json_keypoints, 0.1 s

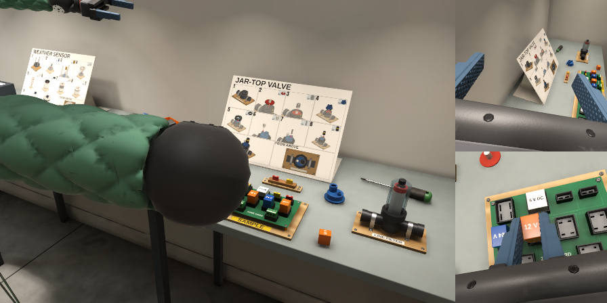R 654 -221 77, 68 24 -69, 34 -94 0, 21. L 744 155 482, 63 -76 -16, -77 -60 -21, 110. Base. Camera 137 -977 577, 62 64 -44, 72 -69 1
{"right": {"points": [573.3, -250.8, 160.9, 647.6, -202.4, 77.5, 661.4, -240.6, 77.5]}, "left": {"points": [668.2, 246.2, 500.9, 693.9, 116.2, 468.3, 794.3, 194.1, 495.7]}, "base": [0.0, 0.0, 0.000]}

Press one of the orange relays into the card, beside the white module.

{"right": {"points": [573.3, -250.2, 160.6, 651.1, -211.3, 77.3, 657.9, -230.3, 77.3]}, "left": {"points": [668.4, 246.2, 500.6, 694.1, 116.1, 468.2, 794.5, 194.2, 495.5]}}
